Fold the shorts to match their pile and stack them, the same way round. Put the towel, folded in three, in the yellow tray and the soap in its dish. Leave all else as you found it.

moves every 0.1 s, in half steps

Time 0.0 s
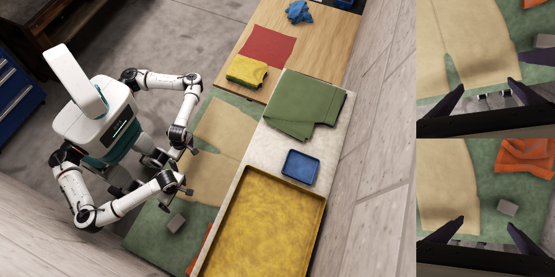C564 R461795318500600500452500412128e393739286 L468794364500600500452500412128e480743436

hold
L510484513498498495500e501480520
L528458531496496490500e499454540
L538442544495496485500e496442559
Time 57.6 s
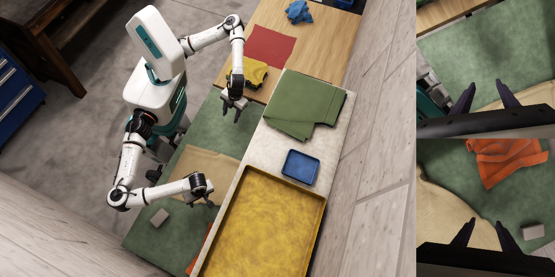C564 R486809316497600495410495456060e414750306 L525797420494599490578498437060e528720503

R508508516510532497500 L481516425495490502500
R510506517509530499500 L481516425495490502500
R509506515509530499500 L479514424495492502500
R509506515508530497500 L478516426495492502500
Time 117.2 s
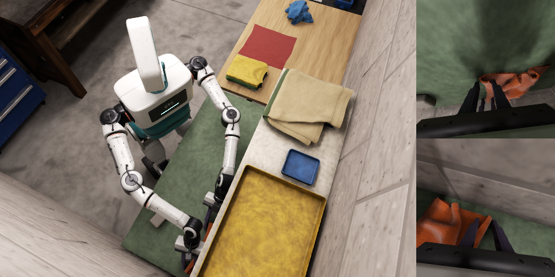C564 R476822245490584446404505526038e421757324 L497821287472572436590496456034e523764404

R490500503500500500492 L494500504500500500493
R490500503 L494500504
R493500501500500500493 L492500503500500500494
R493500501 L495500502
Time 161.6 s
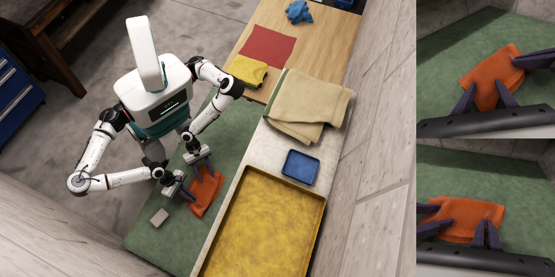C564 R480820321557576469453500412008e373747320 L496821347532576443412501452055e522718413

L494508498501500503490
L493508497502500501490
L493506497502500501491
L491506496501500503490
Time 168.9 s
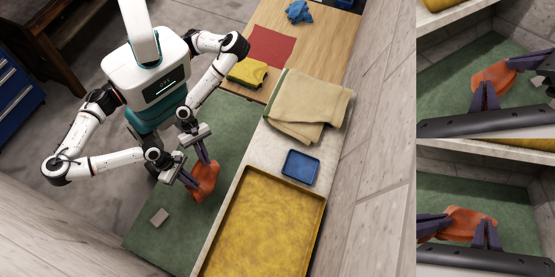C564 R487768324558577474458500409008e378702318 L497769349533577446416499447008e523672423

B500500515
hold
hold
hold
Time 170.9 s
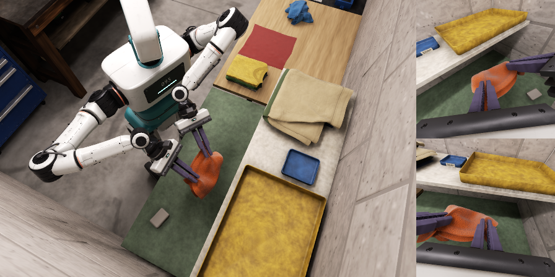C564 R487739322568565466455500411008e369697321 L498739346538565434414500450008e520660437

R504428469493506491500 L506428468490504494500e498486521
R508428464493504491500 L511428463490504494500e499488519
R508426464494506489500 L511428463490506494500e500490517
R505426465494506489500 L509426463489506495500e500490515
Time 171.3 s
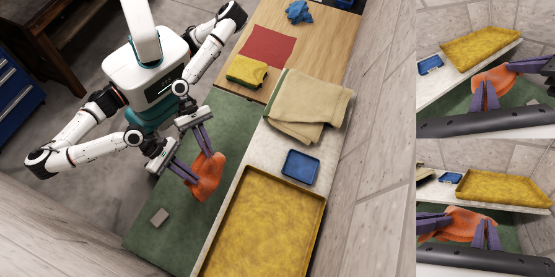C564 R488723315571558461452500412008e368694322 L500723339539558428412500453008e519657441

R505426465494506489500 L511426463489504495500
R505426465494506489500 L511426463490504494500
R508428464493506491500 L511426461488506493500
R523430455492506488500 L525428454485506494500
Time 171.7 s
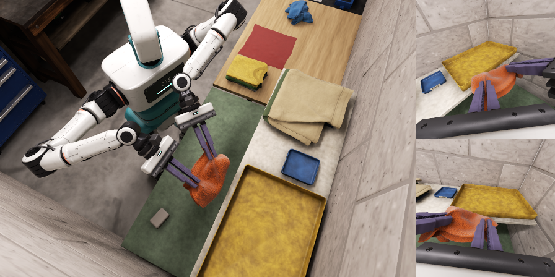C564 R489707307574551456449500414008e368692323 L502707331538551423410500456008e519656443

R538430444491506485500 L540430443483506493500
R545432438490506483500 L549434438483504493500
R542438444489504485500e529484497 L545438443484504491500
R524462467493502491500e517486500 L527460466490504494500
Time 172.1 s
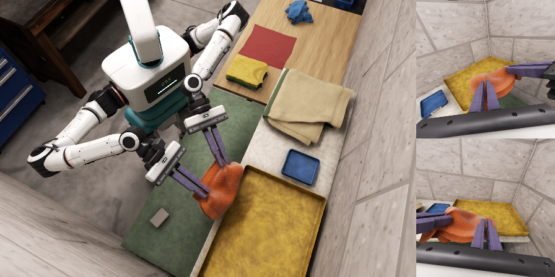C564 R498692295577540450446500416008e375688322 L512692318538539416409500459008e521658441

R506486490
R498498499499502497500 L500498500
hold
hold
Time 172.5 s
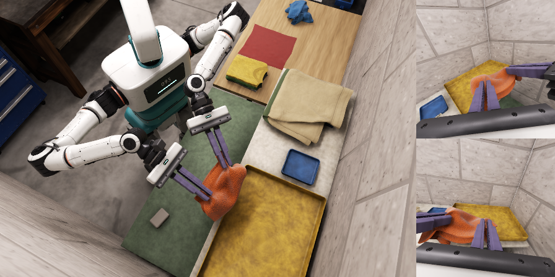C564 R499690294578537449445500416008e375688322 L513690317538537415409500459008e521658441

R500500500
hold
hold
hold
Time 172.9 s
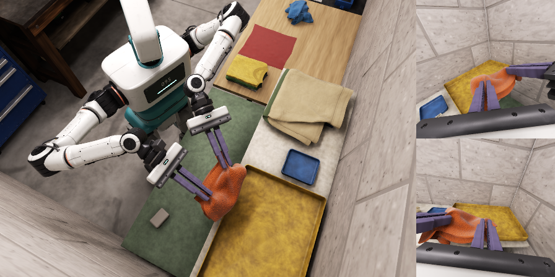C564 R499690294578537449445500416008e375688322 L513690317538537415409500459008e521658441

hold
hold
hold
hold
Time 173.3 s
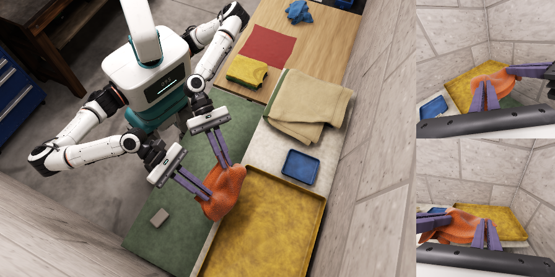C564 R499690294578537449445500416008e375688322 L513690317538537415409500459008e521658441

hold
hold
hold
hold
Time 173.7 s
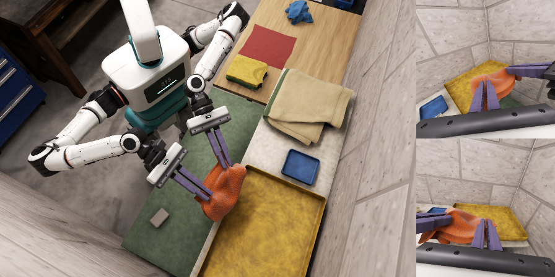C564 R499690294578537449445500416008e375688322 L513690317538537415409500459008e521658441

hold
hold
hold
hold
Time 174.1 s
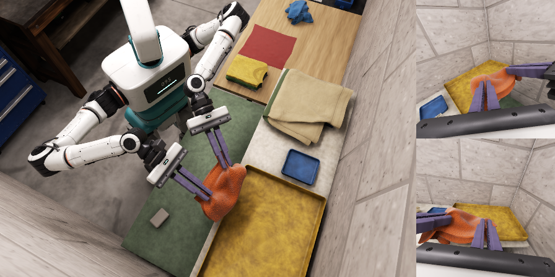C564 R499690294578537449445500416008e375688322 L513690317538537415409500459008e521658441

hold
hold
hold
hold
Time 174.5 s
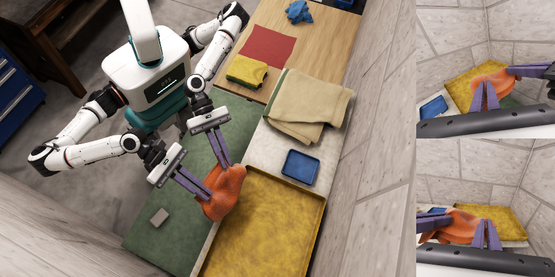C564 R499690294578537449445500416008e375688322 L513690317538537415409500459008e521658441

hold
hold
hold
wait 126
R517498490 L515498489498500499500
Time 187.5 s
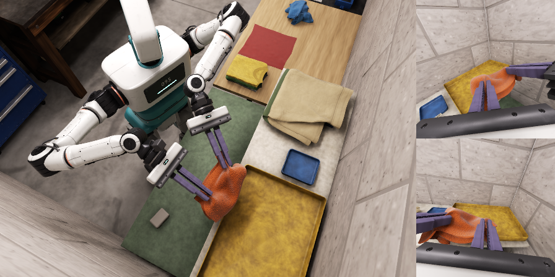C564 R499690294578537449445500416008e375688322 L513690317538537415409500459008e521658441

R535498478499502497500 L532498479496502500500
R550500468497502497500 L549502470496502500500e514514493
R557500467495500496500 L557500467494500498500
R557500467498500495500 L557500467
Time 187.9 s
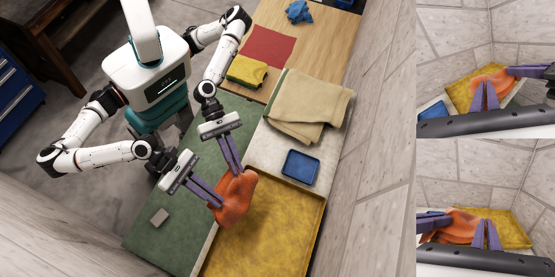C564 R509690288578535449445500416008e383687321 L522690311538535414409500459008e524661439

R557500465498502495500 L557500465494500498500
R559500466495502496500 L559500466494500498500
R559500466495500496500 L559502466494502498500
R557500465498500495500 L557500465494502498500
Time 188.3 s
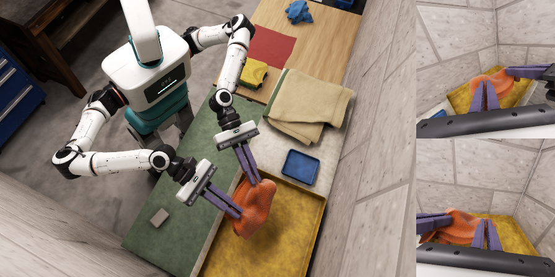C564 R522690280579532448445500416008e395687320 L535690303538531413408500460008e527667435

R557500465498502495500 L557500465494500498500
R557500467496502494500 L557500467
R557500467 L558500469496500498500
R549504470497500497500 L550504473494500498500
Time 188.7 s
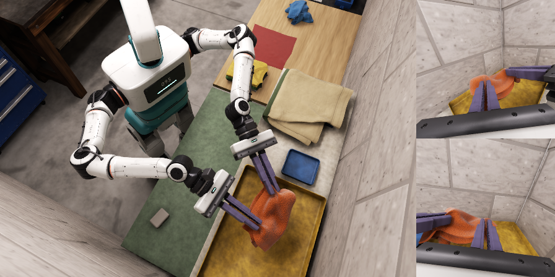C564 R535691273580529448445500416008e408688321 L548691296539529412409499460008e529673430

R542508476497500497500e542504508 L542508476
R539510479497502497500 L539508477496500498500
R539510479497502497500 L539510479496500498500
R539510479 L539512479496502498500
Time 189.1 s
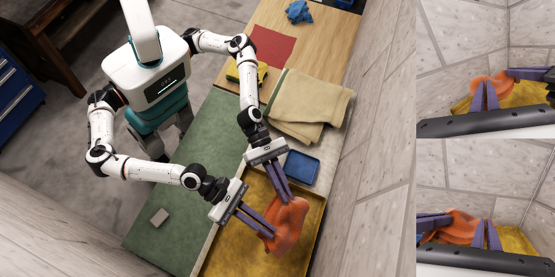C564 R544693268581526447445500416008e418690323 L557693291539526412409499459008e529679425

R537510478499500497500 L539510479496500498500
R531512482 L532510485
R525514486499502497500 L524514488
R522516489 L522516489
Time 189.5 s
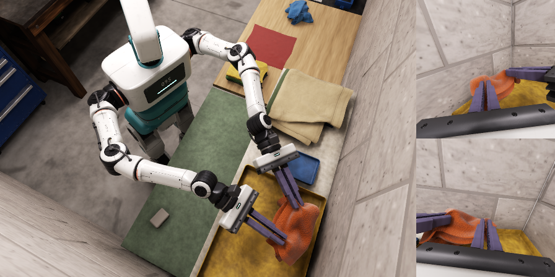C564 R551696264581525447445500416008e427693325 L565696287539524411409499459008e529685421

R522516489 L522516489
R520516487 L522516489
R520514489 L520516489
R516514493 L514516493
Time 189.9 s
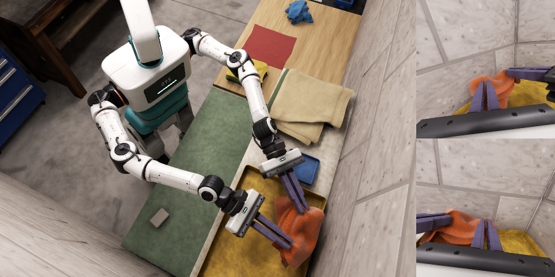C564 R555699262581525447445500416008e433696327 L569699285539524411409499459008e528690418

R509516495 L509514495
R506514496 L506516496
R504516495 L503516497
R502520494 L502518496
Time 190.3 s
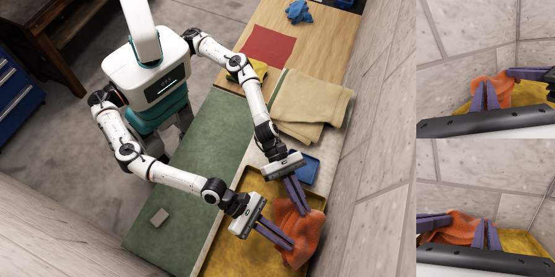C564 R557703261581524447445500416008e435698328 L571703284539524411409499459008e528693417

R497522492 L497522492
R490522487 L490522487
R484520485501500503500 L484522487502500501500
R477520487503500503500 L479520489504500502500
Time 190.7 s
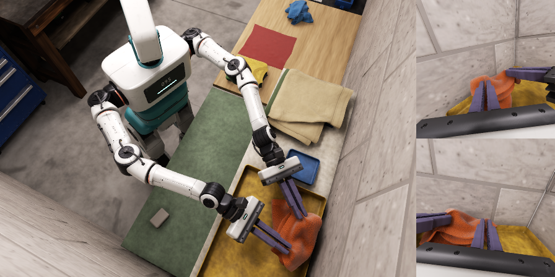C564 R555708258581525447445500416008e433700327 L569708282539525411409499459008e526695415

R473520491504500506500 L473520491506502502500
R469522496505500509500 L471522497507502503500
R471522501505500509500 L470524501509500504500
R482514501 L482514501
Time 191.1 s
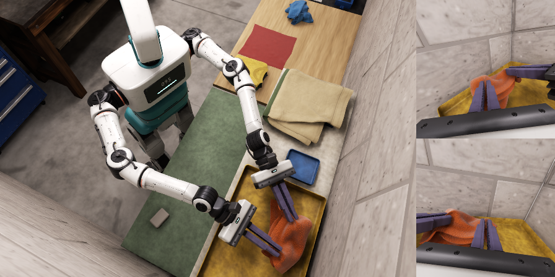C564 R549712258580531448446500416008e427700323 L563713281538530413409500459008e524695413

R494504500502502501500
hold
hold
hold
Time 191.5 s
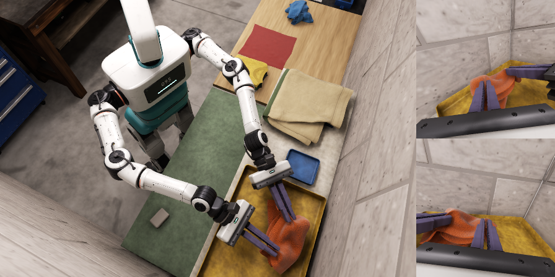C564 R548713258579532448445500416008e427700323 L562713281539531413409500459008e524695413

hold
R492500503501500503500 L487500506504500502500
R481502510502500505500 L477502510507500503500
R472502510503500508500 L474500511509500504500
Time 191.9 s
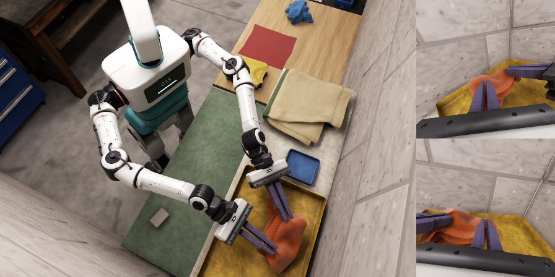C564 R546713259579535449445500416008e424699322 L559713282538535414409500459008e524693414

R472504510505498509500 L474502511509500504500
R474506511505498509500 L471504512509500504500
R473506513505498509500 L471508514509500504500
R471506512507500509500 L471508514511498505500
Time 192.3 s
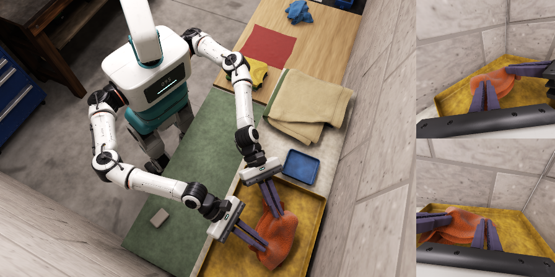C564 R540714261577542451447499415008e419697321 L553715285538542417409500459008e524690415

R471510512507500509500 L471508514511498505500
R474512511507500509500 L471512512511500505500
R476514512506498511500 L473516513511500505500
R478514513506498511500 L476516512511500505500
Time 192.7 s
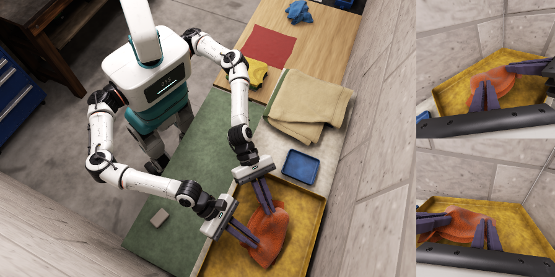C564 R534717264574550454448499415008e414695320 L547717287537550422409500458008e523687416

R478516513507500509500 L476516512510500506500
R482516508505500509500 L481516510509500506500
R486518507505498509500 L484516507509500504500
R489518506505498509500 L487518506509498504500
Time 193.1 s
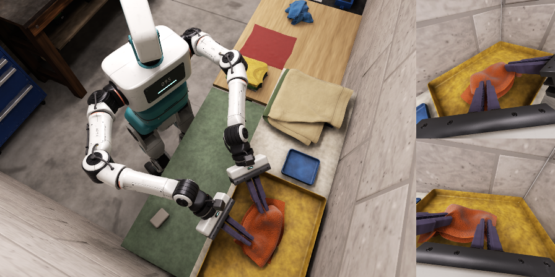C564 R530721266571556457448500414008e412695319 L543721289535557425410500457008e521687415

R487518506505500509500 L489518506509498504500
R487516506505500509500 L486516507509500504500
R489516506505500509500 L489514506507500503500
L492510503
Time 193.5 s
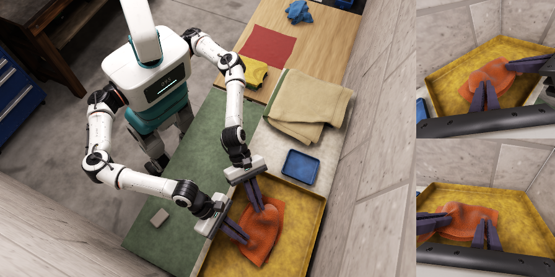C564 R528724267567562459448500414008e412695319 L540724291534562429410500457008e520688413

R499504502 L497504501501500503500
hold
L502500501500500500500
hold
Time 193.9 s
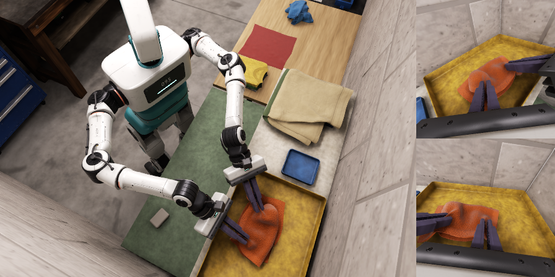C564 R528724267567562459448500414008e412695319 L540724291534562429410500457008e520688413

hold
L500490500
L498482499
L499478497
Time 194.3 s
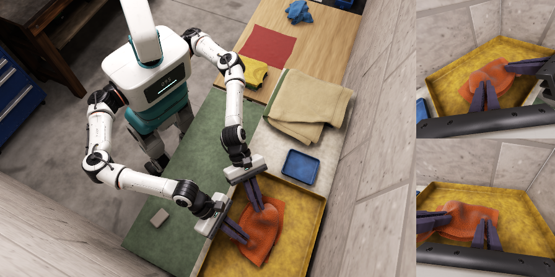C564 R528724267567562459448500414008e412695319 L540722291534562429410500457008e519687413

L499476497
L499472497
L499470497
L499474497
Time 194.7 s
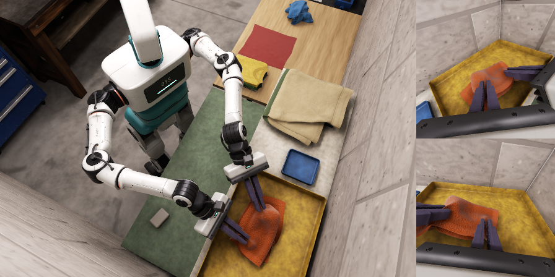C564 R528724267567562459448500414008e412695319 L540716290534562429410500457008e516687412

L496480498
L498488499
hold
hold
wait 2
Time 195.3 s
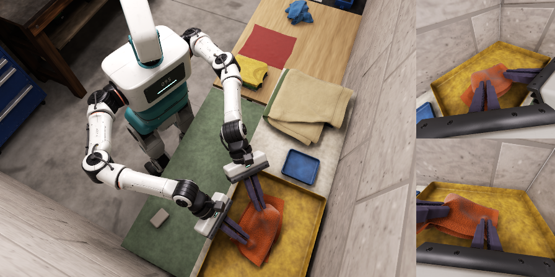C564 R528724267567562459448500414008e412695319 L540714290534562429410500457008e515686411

L500508500
L500514500
L502516501502500501500
L501516503
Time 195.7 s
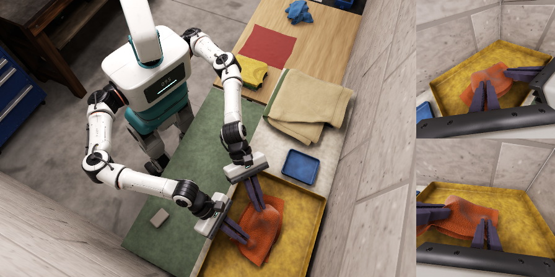C564 R528724267567562459448500414008e412695319 L540716290534562430410500457008e515687411

L499516502502500501500
L500516500502500501500
L498516499502500501500
L497516501502500501500
